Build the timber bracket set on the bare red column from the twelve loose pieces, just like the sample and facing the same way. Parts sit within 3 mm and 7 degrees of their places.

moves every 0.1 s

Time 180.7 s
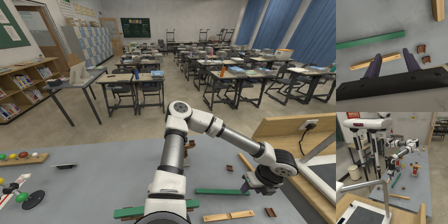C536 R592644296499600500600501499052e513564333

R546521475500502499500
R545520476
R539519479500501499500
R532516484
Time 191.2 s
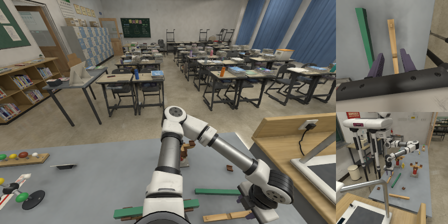C536 R577649282500600500515500401040e506571335

R501524499500508500500
R500517499500505500500
R500509500
hold
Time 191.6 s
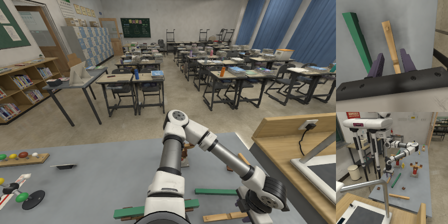C536 R577656282500600500507500400040e508575335

hold
hold
R500510499
R499520499
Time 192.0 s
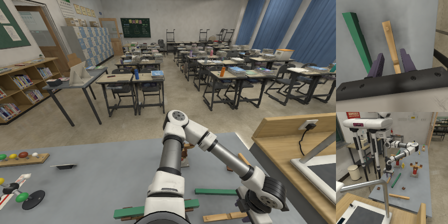C536 R577658282500600500507500400040e508576336

R499522499
R500516500
R500512500
R500510500
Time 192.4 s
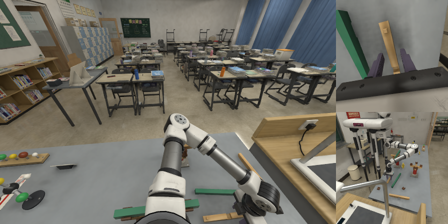C536 R577665282500600500507500400040e509580335

hold
hold
hold
R500500500500501500460
hold
